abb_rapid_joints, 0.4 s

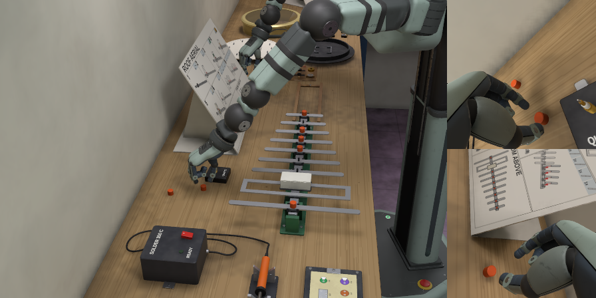R joints 72 80 84 115 32 12 -95, 437 -302 860, 0 0 -100, 87 50 0, 14, tips 12 21 104, 13 58 105, 5 37 62, -9 33 56. L joints 103 21 8 69 -1 1 -23, 639 318 833, 0 0 -100, -100 -1 0, 13, tips 13 -21 104, 13 -58 105, 5 -36 62, -8 -34 55. Torso joints 767. Base. Camera 648 1535 1638, -5 -86 -51, -100 8 -5
T_ROB_R: MoveAbsJ [72.3,80.1,84.4,115.4,32.2,12.2,-95.1], vmax, fine, tool0;
T_ROB_R: g_MoveTo 13.9;
T_ROB_R: Set_thumb [12.2,21.0,104.5];
T_ROB_R: Set_index [12.5,58.2,105.3];
T_ROB_R: Set_middle [5.3,36.7,62.0];
T_ROB_R: Set_ring [-8.7,33.5,55.6];
T_ROB_L: MoveAbsJ [102.9,21.4,7.9,68.6,-1.1,1.1,-22.5], vmax, fine, tool0;
T_ROB_L: g_MoveTo 13.0;
T_ROB_L: Set_thumb [12.9,-21.5,104.1];
T_ROB_L: Set_index [13.1,-57.7,105.3];
T_ROB_L: Set_middle [5.5,-36.5,62.3];
T_ROB_L: Set_ring [-8.3,-33.9,55.2];
Set_torso [767.2];
Set_base [0.0,0.0,0.0];

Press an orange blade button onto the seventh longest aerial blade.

T_ROB_R: g_MoveTo 14.3;
T_ROB_R: Set_thumb [12.7,20.4,105.0];
T_ROB_R: Set_index [12.3,58.0,105.3];
T_ROB_R: Set_middle [5.2,36.9,62.0];
T_ROB_R: Set_ring [-8.7,33.5,55.3];
T_ROB_L: MoveAbsJ [99.7,21.1,8.4,66.0,-1.8,1.7,-22.3], vmax, fine, tool0;
T_ROB_L: Set_thumb [12.7,-21.5,104.0];
T_ROB_L: Set_index [13.1,-57.5,105.2];
T_ROB_L: Set_middle [5.5,-36.5,62.5];
T_ROB_L: Set_ring [-8.3,-33.9,55.0];
Set_base [0.1,0.0,0.0];
